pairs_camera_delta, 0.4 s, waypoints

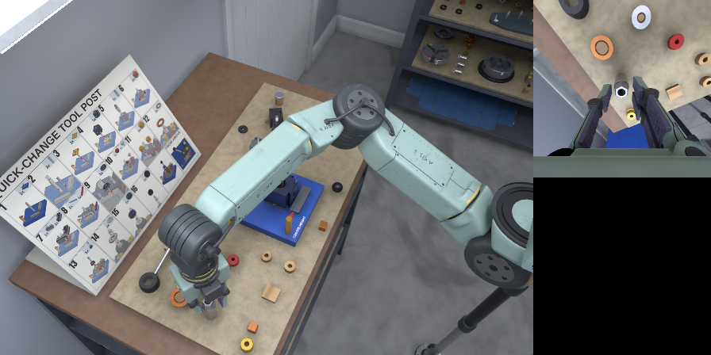R -109 228 850, 0 59 80, 83 -45 33, 34. Base. Camera 906, 1 -60 -80

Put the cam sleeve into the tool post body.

position x=+0 y=+3 z=+3 rotation rx=+0.0 ry=+0.0 rz=+0.0 grip=-23 | base forward=+0 left=+0 turn_left=+0.0
